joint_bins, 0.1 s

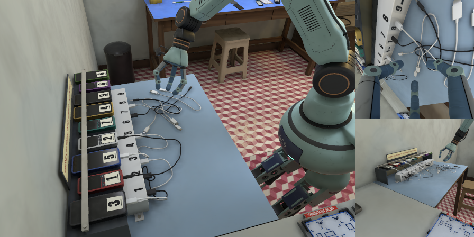R joints 41 24 103 52 54 98, 451 -228 101, 41 36 -84, -89 -3 -45, 56, tips 0 -36 147, 31 18 147, -31 18 147. Torso joints 203. Base. Camera 615 573 672, -18 -73 -66, -97 25 0

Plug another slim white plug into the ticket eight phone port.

119 130 119 95 133 159 101 128 128 128 128 128 128 128 128 128 128 128 128 128
